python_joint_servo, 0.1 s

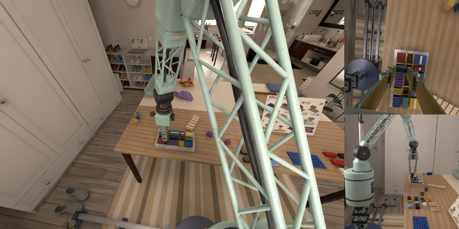R joints -32 36 123 0 20 -56, 565 334 116, 1 0 -100, 100 -3 1, 39. Torso joints 147. Base. Camera 62 221 783, 73 10 -67, 13 -99 0
arm.servo_j([-0.560, 0.623, 2.149, -0.008, 0.357, -0.972])
arm.gripper.move(0.039)
torso.move(0.147)
base.move(0.000, 0.000, 0.000)

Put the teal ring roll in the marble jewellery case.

arm.servo_j([-0.561, 0.630, 2.152, 0.009, 0.360, -1.016])
arm.gripper.move(0.029)
